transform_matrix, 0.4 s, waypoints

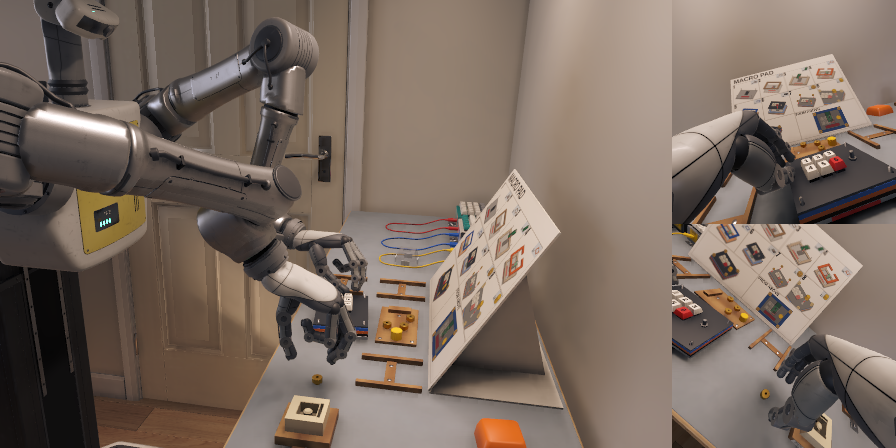R 560 -222 61, 0 0 -100, 99 14 0, 44, tips 13 19 134, 25 79 136, 7 79 136, -11 44 71. L 572 53 45, 50 -36 -79, -86 -16 -48, 5, tips 17 -41 133, 26 -62 135, 7 -63 136, -11 -44 71. Base. Camera 708 -917 481, -16 94 -30, 98 18 2
right matrix: -0.140 0.990 0.004 0.560 0.990 0.140 -0.004 -0.222 -0.005 0.004 -1.000 0.061; gripper: 0.044; thumb: 0.013 0.019 0.134; index: 0.025 0.079 0.136; middle: 0.007 0.079 0.136; ring: -0.011 0.044 0.071
left matrix: -0.045 -0.865 0.501 0.572 -0.920 -0.159 -0.357 0.053 0.389 -0.477 -0.788 0.045; gripper: 0.005; thumb: 0.017 -0.041 0.133; index: 0.026 -0.062 0.135; middle: 0.007 -0.063 0.136; ring: -0.011 -0.044 0.071
base: 0.000 0.000 0.000

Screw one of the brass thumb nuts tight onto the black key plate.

right matrix: -0.140 0.990 0.003 0.560 0.990 0.140 -0.004 -0.222 -0.004 0.003 -1.000 0.061; gripper: 0.020; thumb: 0.016 0.032 0.134; index: 0.025 0.067 0.135; middle: 0.007 0.068 0.135
left matrix: -0.042 -0.870 0.491 0.570 -0.922 -0.156 -0.355 0.052 0.385 -0.468 -0.795 0.037; gripper: 0.035; thumb: 0.012 -0.010 0.136
